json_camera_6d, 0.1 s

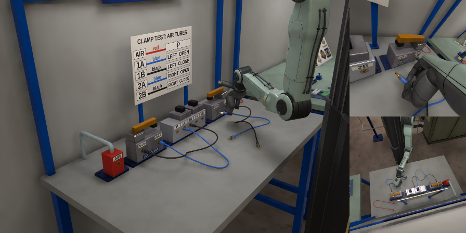R 271 -9 1630, -13 94 30, 9 -29 95, 0, tips 22 43 129, 25 65 130, 8 54 76, -13 52 68. Base. Camera 689, -2 -92 -38
{"arm": {"position": [0.271, -0.009, 1.630], "rotation": [-0.987, -0.152, 0.045, 0.089, -0.295, 0.951], "gripper": 0.000, "thumb": [0.022, 0.043, 0.129], "index": [0.025, 0.065, 0.130], "middle": [0.008, 0.054, 0.076], "ring": [-0.013, 0.052, 0.068]}, "base": [0.000, 0.000, 0.000]}

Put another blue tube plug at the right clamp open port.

{"arm": {"position": [0.278, -0.012, 1.649], "rotation": [-0.957, -0.214, 0.195, 0.251, -0.279, 0.927], "gripper": 0.000, "thumb": [0.023, 0.057, 0.122], "index": [0.027, 0.054, 0.124], "middle": [0.008, 0.054, 0.076], "ring": [-0.014, 0.052, 0.067]}, "base": [0.000, 0.000, 0.000]}
